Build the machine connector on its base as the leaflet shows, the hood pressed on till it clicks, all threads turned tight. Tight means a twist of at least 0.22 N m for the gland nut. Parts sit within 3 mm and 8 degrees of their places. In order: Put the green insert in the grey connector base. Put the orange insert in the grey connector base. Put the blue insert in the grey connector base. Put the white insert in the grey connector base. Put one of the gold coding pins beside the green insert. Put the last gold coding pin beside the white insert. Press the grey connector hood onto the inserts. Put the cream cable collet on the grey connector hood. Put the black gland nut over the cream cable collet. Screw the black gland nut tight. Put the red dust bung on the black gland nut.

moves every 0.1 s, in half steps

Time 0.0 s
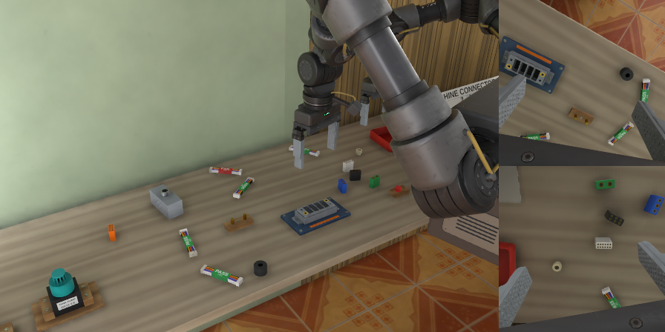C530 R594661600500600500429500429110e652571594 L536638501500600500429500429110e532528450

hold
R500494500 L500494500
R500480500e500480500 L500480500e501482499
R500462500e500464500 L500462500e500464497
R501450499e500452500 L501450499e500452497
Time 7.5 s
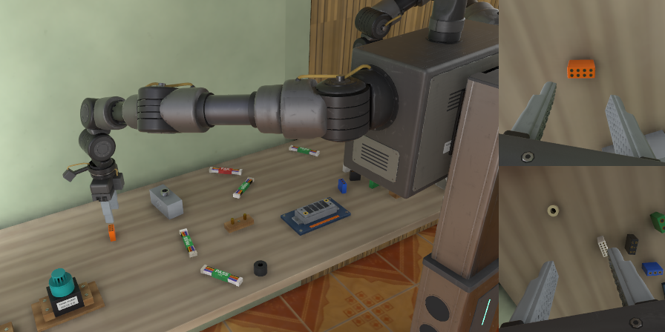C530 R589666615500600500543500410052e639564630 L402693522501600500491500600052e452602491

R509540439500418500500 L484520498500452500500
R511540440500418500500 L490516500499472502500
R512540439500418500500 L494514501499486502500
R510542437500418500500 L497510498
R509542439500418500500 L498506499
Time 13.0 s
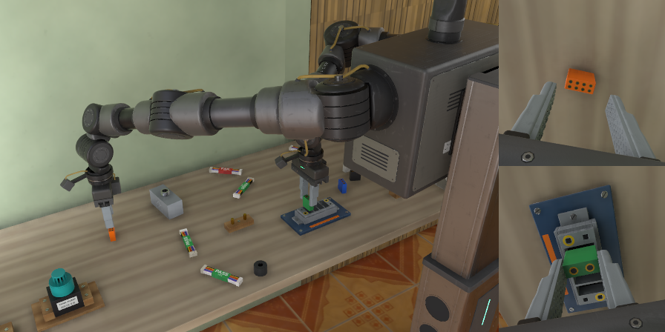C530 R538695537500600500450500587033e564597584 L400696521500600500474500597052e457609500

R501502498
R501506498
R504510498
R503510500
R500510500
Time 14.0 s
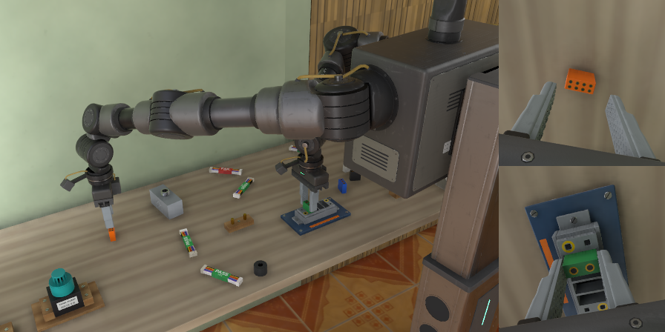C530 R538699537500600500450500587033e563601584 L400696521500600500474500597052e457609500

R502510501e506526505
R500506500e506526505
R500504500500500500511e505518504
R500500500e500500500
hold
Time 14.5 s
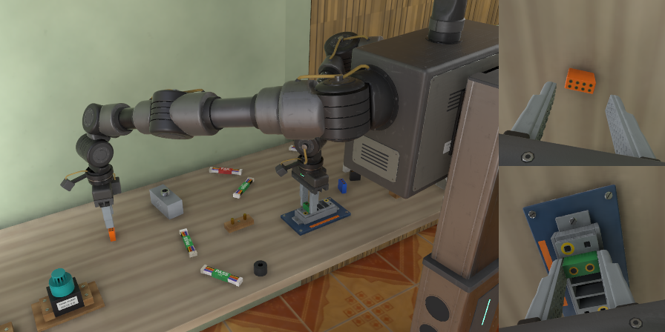C530 R538701537500600500450500587039e564605585 L401696522500600500474500597052e457609500

hold
hold
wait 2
L501506498
L500516497
L501532496
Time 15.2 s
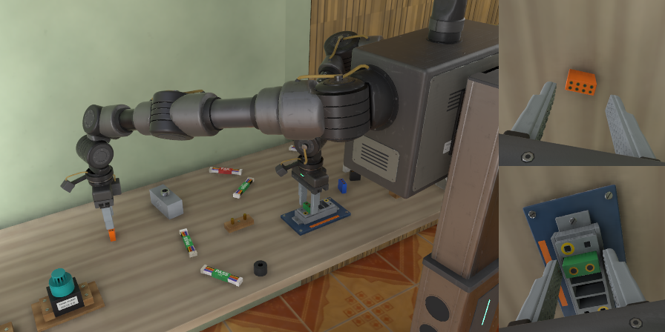C530 R538701537500600500450500587044e564604584 L401698521500600500474500597052e457610500

L500540497
L500538500
L500526500500500500460
L500514500500500500460
L500506500502500501460
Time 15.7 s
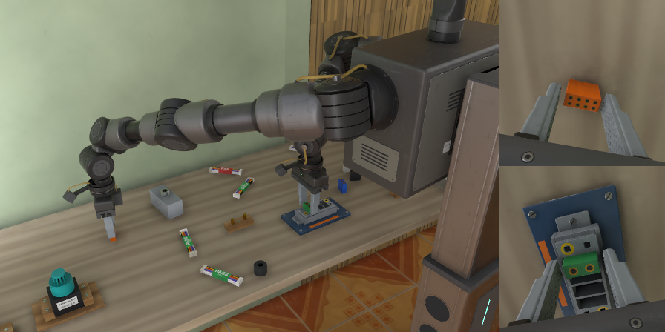C530 R538701537500600500450500587044e564604584 L400705521500600499474501597043e459616501

L500502500502500501464
L500500500500500500500
hold
R500498500
R502490501 L502492501
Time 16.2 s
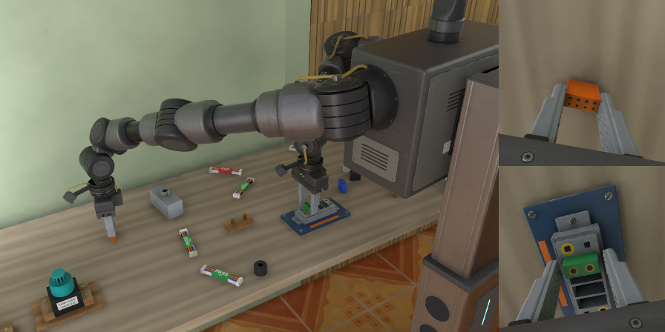C530 R538701537500600500450500587044e564604584 L400705521500600500474500597033e459616501

R502480501 L504482501
R503468502 L514470501500498500500e476460469
R505460506500502500500 L524460501
R508456509 L532450504
R517456518500504500500 L548446507500498500500
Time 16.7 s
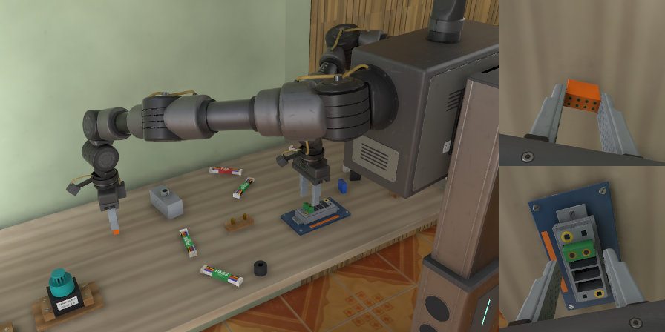C530 R539693538500600500451500587044e565599587 L404698521500600500473500596033e453607491

R526460532500506500500 L567444508500496500500
R538464549500508500500 L584444512500496500500e478456417
R553476569500512500500e547472567 L607458514501494498500e483450437
R567488587500514500500e560460576 L628474517500494497500e492452458
R580498602500516500500e577466587 L642490516500494497500e494474475
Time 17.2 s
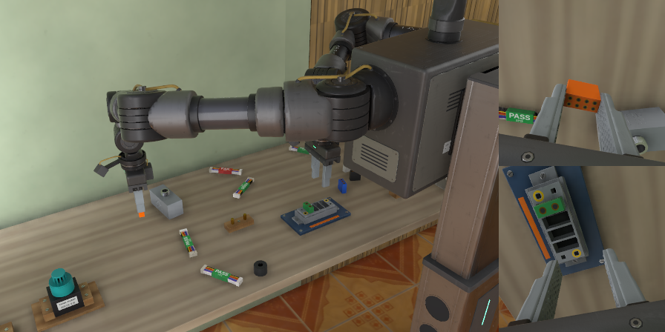C530 R549686551499600500458500591044e574591600 L425687524499600500469499595033e447596472

R587498610500518500500e595474593 L646496516500492497500e499492489
R587500607498518499500 L646502516500492497500e500504510
R581500605501516498500 L648504518498492496500e503494532
R569502588501514498500 L648504518498494496500e505494549
R555502570500512500500 L646502516498494499500e510498563
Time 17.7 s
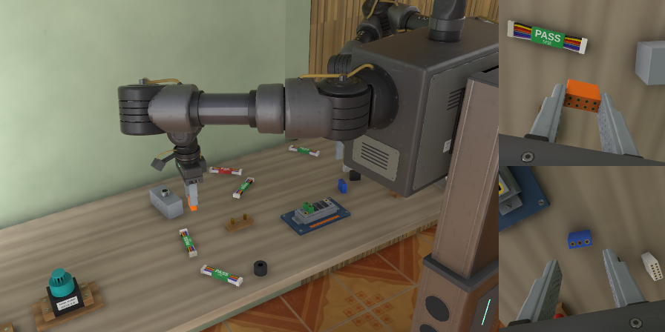C530 R567686575500600500470500595044e598587621 L457686529499600500464499593033e448593475

R536500545500508500500 L645504515498492499500e515492579
R521498526500506500500 L643502517500492497500e522494593
L643504517500494497500e531490607
L646502517500494497500e543488621
R500500500 L645502515498492499500
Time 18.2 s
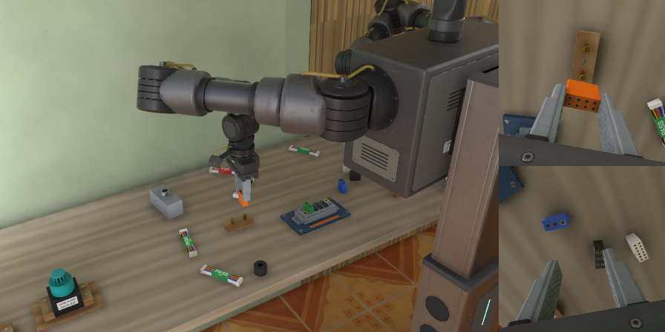C530 R574686583499600500476500597044e607587625 L495687533500600501458499591033e454591498

L643500517498492499500
L645500518498492499500e586502637
L639498519498494499500e602488636
L622498515500494500500e603488615
L607502512500494500500e593502592
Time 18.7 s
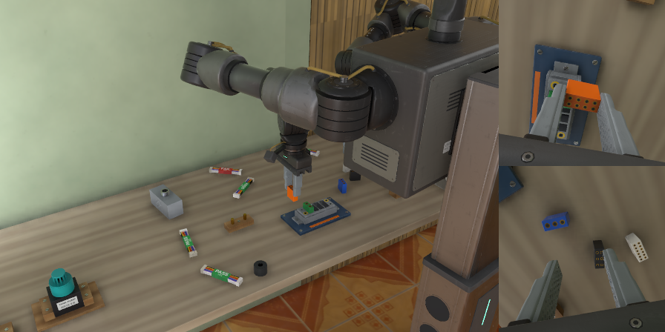C530 R574686583500600500476500597044e607587625 L529686538500600500453500588033e476591530

L581512509500494500500e572518563
L555524507e552528540
L529536505e525534519
L512540501
L503530500
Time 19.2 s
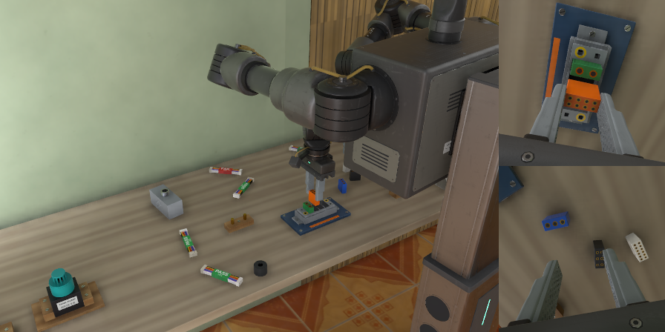C530 R574686583500600500476500597044e607587625 L542693539500600500451500587033e488597540

L498518499500498500500
L498506499
hold
hold
L500500500
L500502500
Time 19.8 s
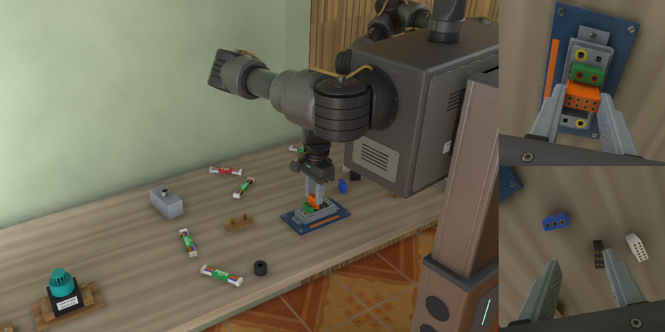C530 R574686583500600500476500597044e607587625 L542695539500600500450500587033e488599540

L500506500
L500508500
L500510500
L500512500
L500512500
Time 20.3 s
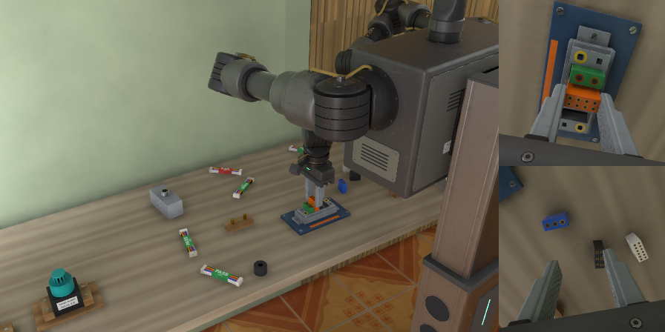C530 R574686583500600500476500597044e607587625 L542697539500600500450500587033e488601539

L500512500
L500512500
L500512500
L500512500
L500508500
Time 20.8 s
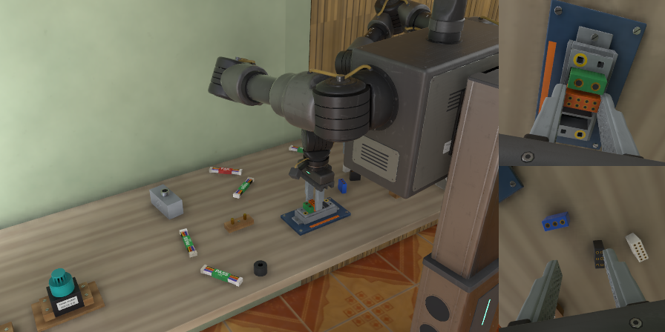C530 R574686583500600500476500597044e607587625 L542700539500600500450500587033e488604539

L500504500500500500511
hold
hold
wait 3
R495500494 L500492500
R491504485500500500508 L498480499
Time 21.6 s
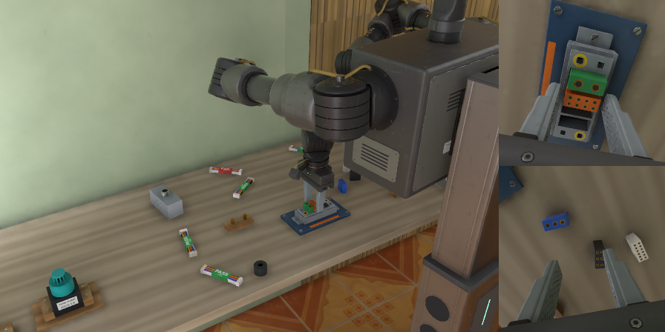C530 R574686583500600500476500597044e606587625 L542700539500600500450500587044e488604539

R482516471 L494464498
R475530461 L485458496500500500482
R475544461 L465466493
R479550469 L440480489
R488544483 L408492485e417476431
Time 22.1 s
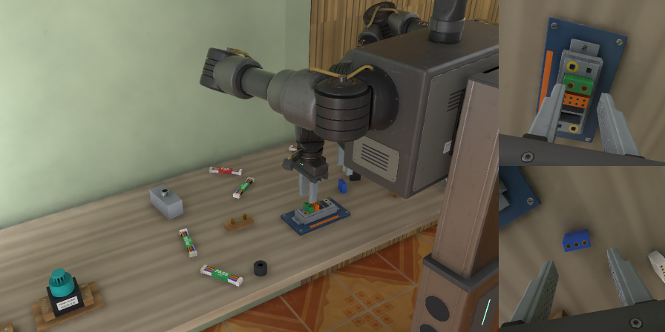C530 R569692576500600500476500597052e597595620 L537693539500600500450500587034e481597535

R493528492 L387498479
R498512499 L370500476
R501504498 L364500474
L363500475
L370502476e431484379
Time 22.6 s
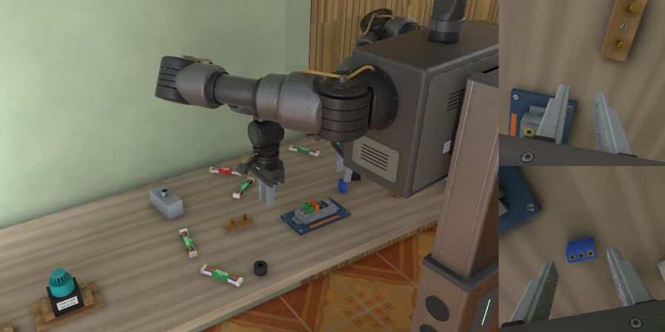C530 R568698574500600500476500597052e596598619 L505692533500600500450500587026e459593508

R500500500 L386504481e454486402
L409508483e468494423
L440520489e483508454
L464528495e491516475
L484526498500500500500e496516489
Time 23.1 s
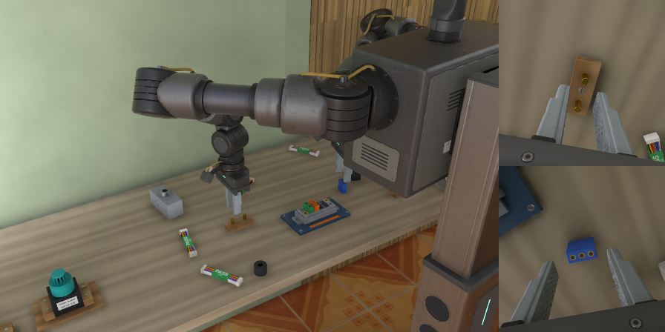C530 R568698574500600500476500597052e596598619 L485696529500600499450500587026e451593491

L494514501e500510497
L502506501e498504499
Le500502503
hold
hold
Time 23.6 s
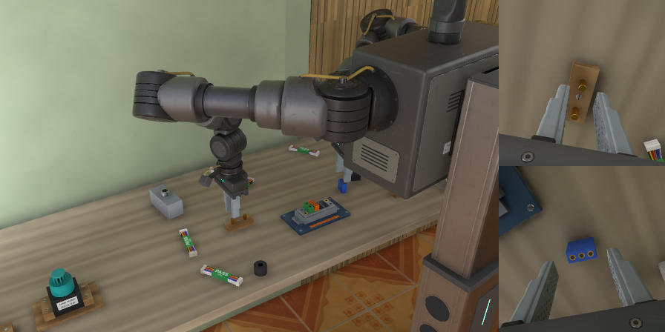C530 R568698574500600500476500597052e596598619 L484698529500600500450500587026e451595491

hold
R501506498501500498500
R501516498
R501528498
R502536501
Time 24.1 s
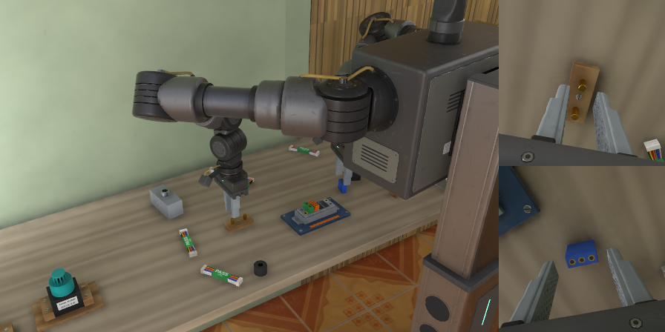C530 R568701574500600500476500597052e596601619 L484698529500600500450500587026e451595491

R503534500 L500500500
R500524500500500500460
R500512500500500500460
R500504500500500500460
R500500500500500500466
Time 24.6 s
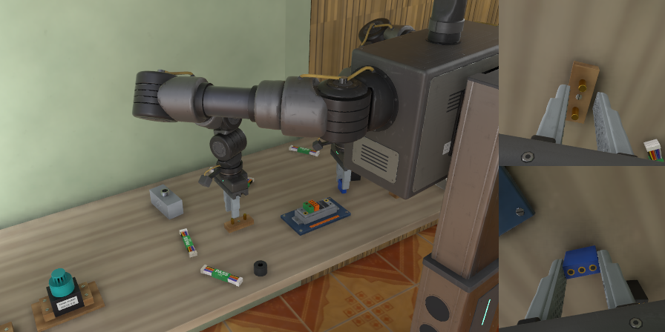C530 R568706574501600500476500597033e596605618 L484698529500600500450500587026e451595491

hold
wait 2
R498492499
R496478495
R488456483500496500500
R478440466500492500500
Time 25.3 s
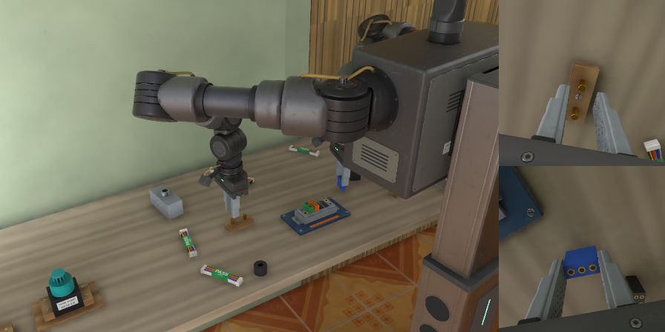C530 R567700572500600500474500597033e595602618 L484698529500600500450500587026e451595491

R461434442500484500500e439444461
R447440421500480500500
R433458403500476500500
R428476397500476500500
R437490408500478500500
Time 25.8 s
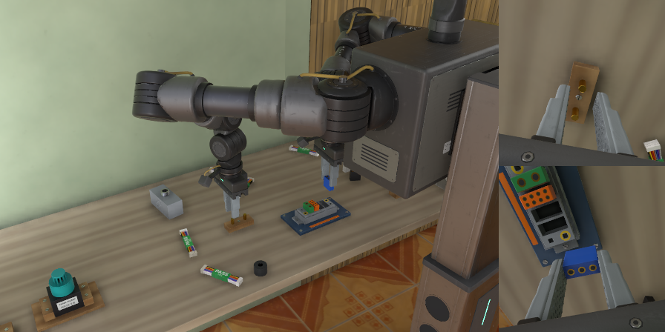C530 R554689554500600500459500591033e576593603 L484698529500600500450500587026e451594491

R449498425500482500500
R466508449499488502500
R479518469499492502500
R491528485
R498530496
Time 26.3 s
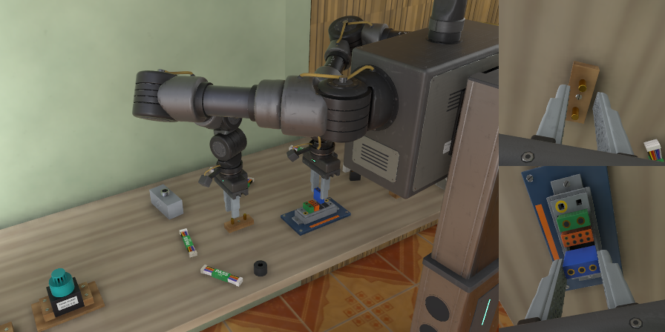C530 R546693542500600500450500587033e567596591 L484698529500600500450500587026e451594491

R500522500
hold
R500502500
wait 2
R502502501
R503506500500498500500
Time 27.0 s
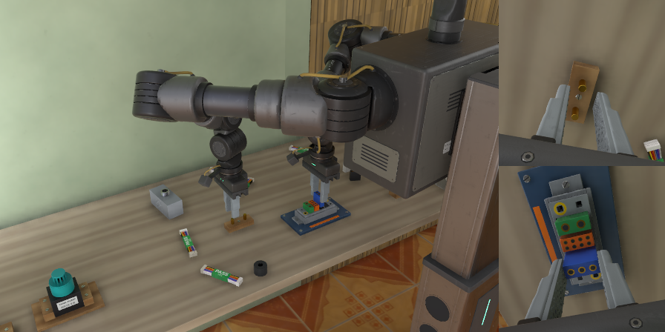C530 R546695542500600500450500587033e567598591 L484698529500600500450500587026e451594491

R503508500
R501510498
R500512500
R500512500
R500512500
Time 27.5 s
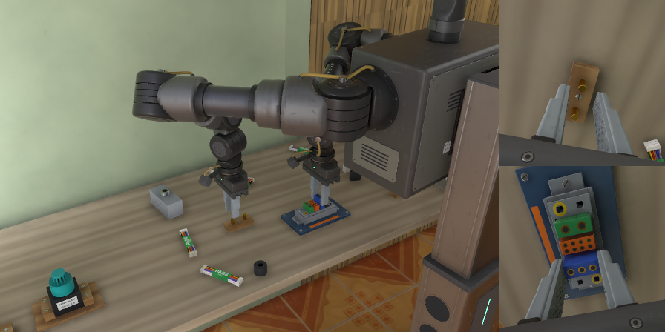C530 R546697542500600500450500586033e568600591 L484698529500600500450500587026e451594491

R500512500
R500512500
R500512500
R500510500
R500506500
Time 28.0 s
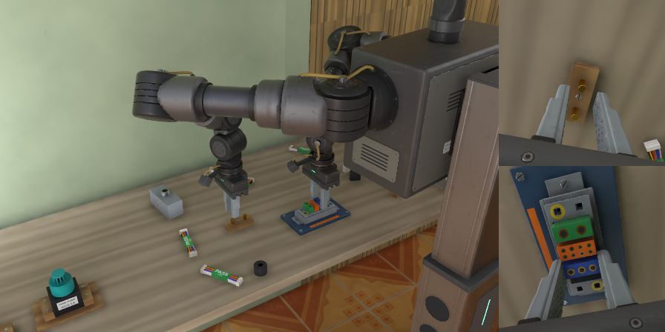C530 R546701542500600500450500586033e568603590 L484698529500600500450500587026e451594491

R500502500500500500511
hold
hold
hold
hold
hold
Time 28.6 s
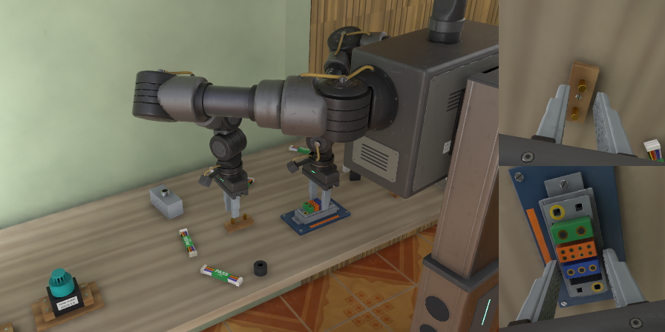C530 R546701542500600500450500586044e568603590 L484698529500600500450500587026e451594491

R501492498
R502480501500502500500
R504464505500506500500
R507454513500512500508
R517462533500526500500
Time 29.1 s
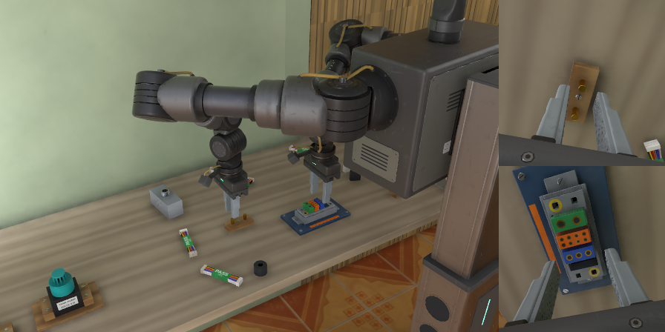C530 R547694543500600500454500589052e568598592 L484698529500600500450500587026e451594491

R529478555500542500500
R542492583500560500500e556488571
R553498601500572500500
R561500618500580500500
R565500623500582500500
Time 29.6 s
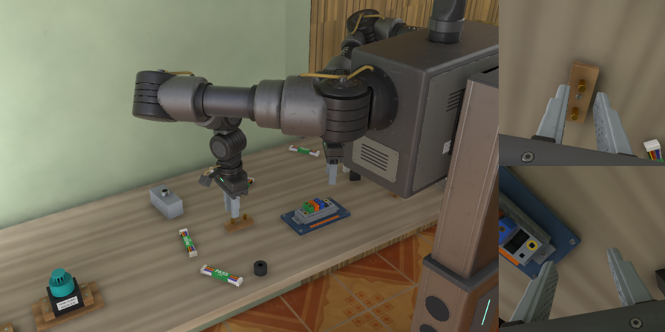C530 R558692566500600500509500600052e583596610 L484698529500600500450500587026e451594491

R567500627500582500500
R565500623500580500500
R561500620501580498500
R557500612501580498500
R550504596500570500500
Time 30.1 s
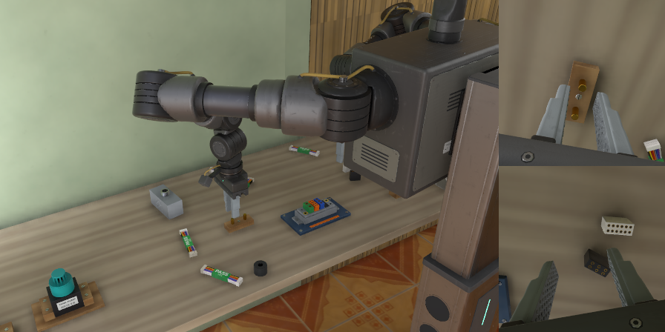C530 R573692595500600500570500571052e613595628 L484698529500600500450500587026e451594491

R538512572500556500500e569500522
R525522547500538500500
R513528525501522498500
R505524509
R500512503
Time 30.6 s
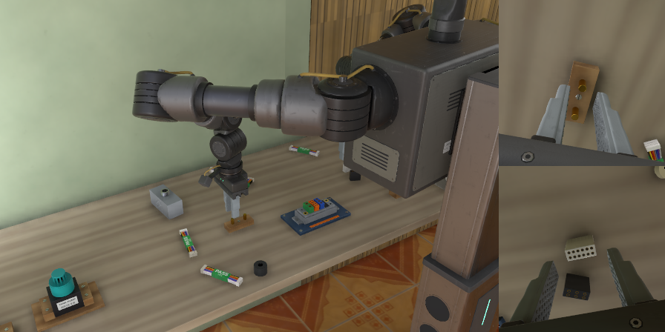C530 R578697604501600500585500552052e623598631 L484698529500600500450500587026e451594491

hold
hold
hold
R500508500
R499516502500502500500
R500528500
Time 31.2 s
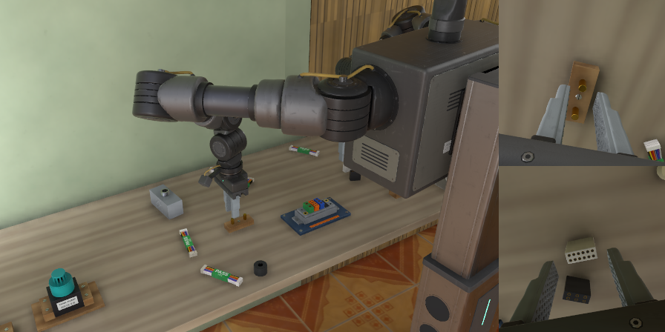C530 R578699604501600500585499552052e623599630 L484698529500600500450500587026e451594491

R500536500
R500534500
R498522499499500502460
R498510499499500502460
R500504500502500501460
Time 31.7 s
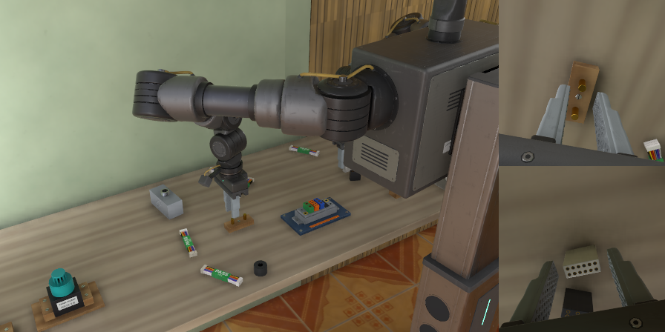C530 R578705604500600500586500552046e623604630 L484698529500600500450500587026e451594491

R500502500502500501460
R500500500500500500466
hold
hold
hold
hold
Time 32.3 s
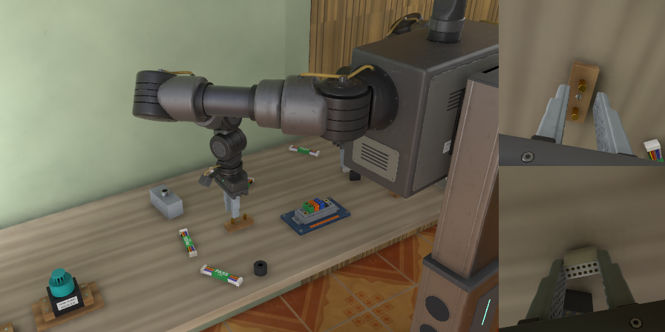C530 R578705604500600500586500551033e623604630 L484698529500600500450500587026e451594491

R500490497
R498478493500496500500
R492456481500484500500
R484440462500468500500
R470438437500448500500
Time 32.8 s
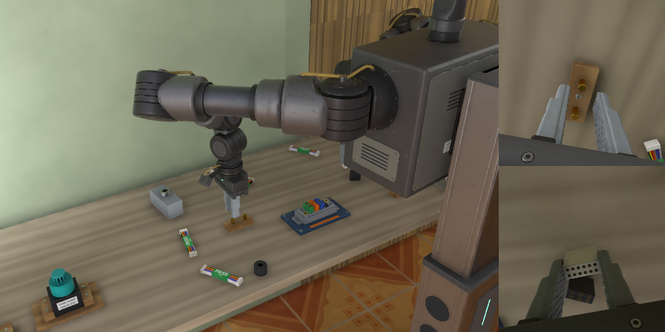C530 R576698601500600500580500560033e621599630 L484698529500600500450500587026e451594491

R462450415500434500500
R451470397500424500500e398478459
R448486384500420500500e385486447
R444498379500418500500
R444500376500416500500
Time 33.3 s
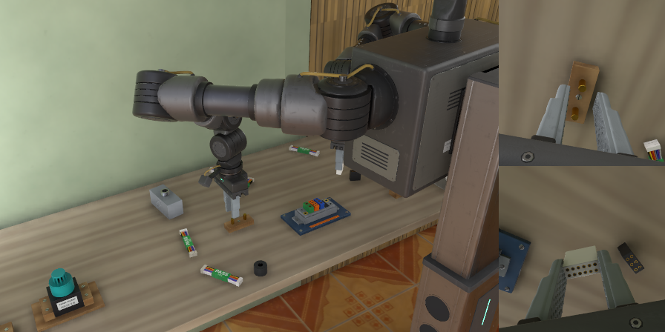C530 R565691576500600500529500596033e596595619 L484698529500600500450500587026e451594491

R443498378500418500500
R446500383500420500500
R452500395498424499500
R460500414498432499500
R472500438499450502500
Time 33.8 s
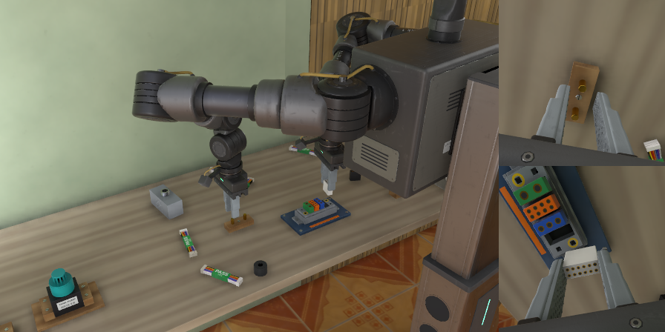C530 R552691549501600500464500593033e573596599 L484698529500600500450500587026e451594491

R483500459499466502500
R493506482500484500500
R498514493500494500500
R500520500
R502520501
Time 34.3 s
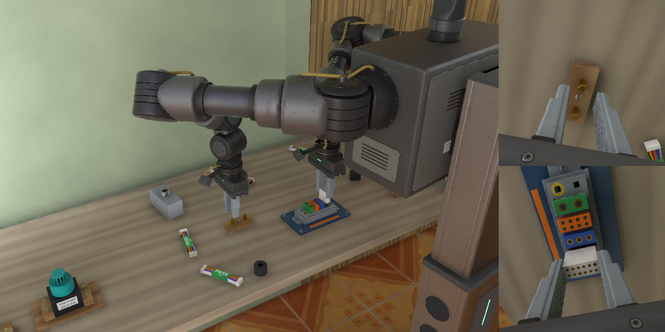C530 R550694544500600500450500587033e570597594 L484698529500600500450500587026e451594491

R500512503
hold
R500500500
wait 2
R501502498
R501504498
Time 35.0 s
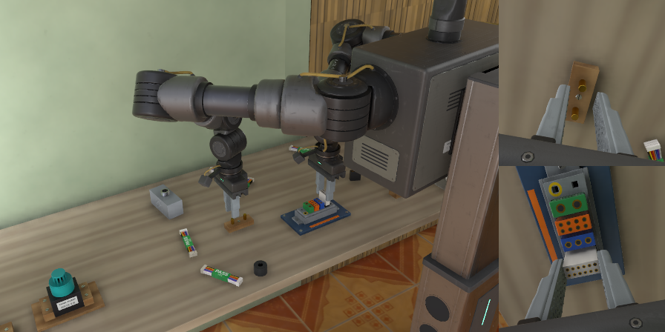C530 R550695544500600500450500587033e570599594 L484698529500600500450500587026e451594491

R500508500
R500510500
R500512500
R500512500
R500514500
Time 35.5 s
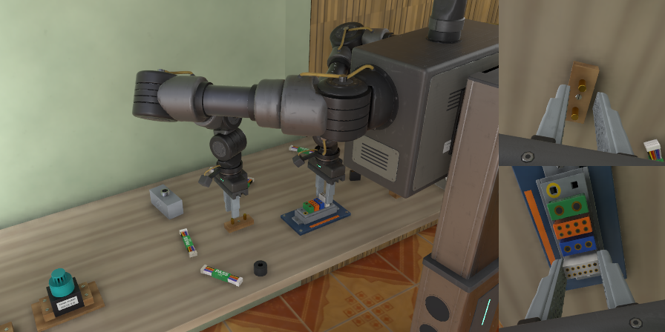C530 R550698544500600500450500587033e570601594 L484698529500600500450500587026e451594491

R501512498
R503512500
R501512498
R500510500
R500506500
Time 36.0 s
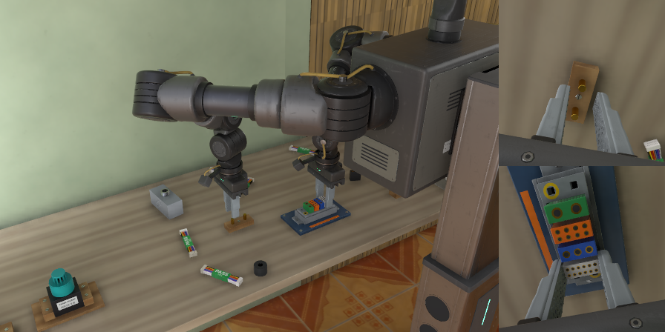C530 R550701544500600500450500587033e570603593 L484698529500600500450500587026e451594491

R500502500500498500511
hold
R500502500500500500500
hold
hold
hold
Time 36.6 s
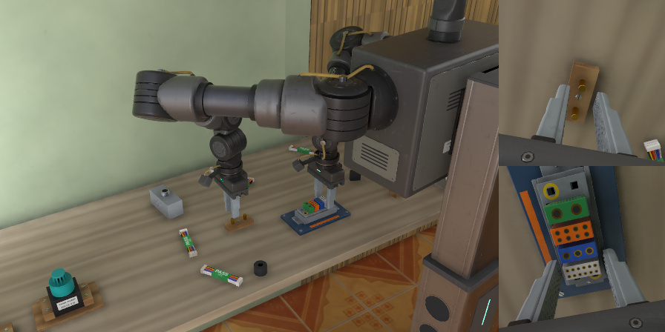C530 R550701544500600500450500587044e570604593 L484698529500600500450500587026e451594491

L497506498
L494514498
L494528498
L496536499
L498534499
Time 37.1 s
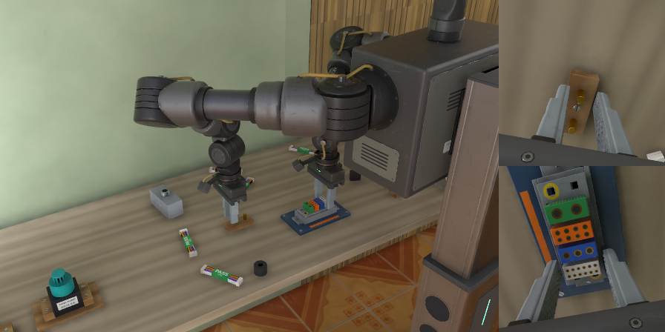C530 R550701544500600500450500587044e570604593 L483703529500600499450501587026e452598491

L500524500502500501474
L500512500
hold
hold
hold
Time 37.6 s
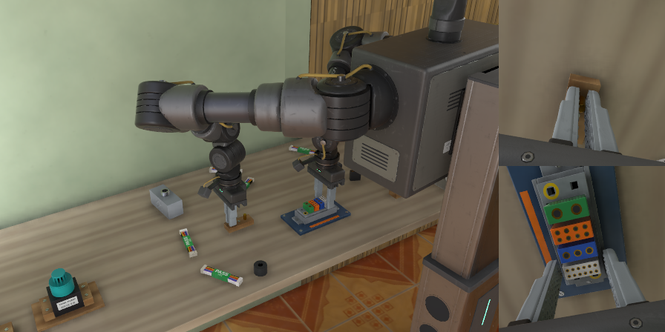C530 R550701544500600500450500587044e570604593 L483706529500600500450500587008e452600491

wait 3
R503498500 L502498501
R503490500 L502490501
R502478501 L503478500
R502466507 L507458500
R507458513500500500494 L517444501
